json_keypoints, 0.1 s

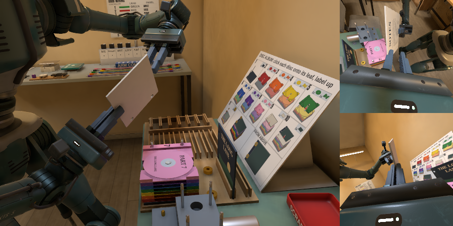R 332 19 217, 44 73 53, 89 -28 -35, 3. L 361 167 281, -16 -79 -60, -98 17 3, 18. Base. Camera 603 -435 421, -28 88 -39, 96 29 -5
{"right": {"points": [279.5, -68.7, 153.6, 321.9, 21.9, 220.8, 342.5, 15.4, 212.7]}, "left": {"points": [379.5, 261.0, 352.3, 342.1, 169.9, 281.2, 379.6, 163.3, 280.2]}, "base": [0.0, 0.0, 0.000]}

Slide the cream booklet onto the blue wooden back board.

{"right": {"points": [269.0, -58.8, 145.6, 340.6, 16.2, 207.0, 354.9, 10.8, 193.6]}, "left": {"points": [379.3, 246.5, 358.0, 349.4, 162.7, 275.1, 387.3, 159.7, 273.3]}, "base": [0.1, 0.0, 0.000]}
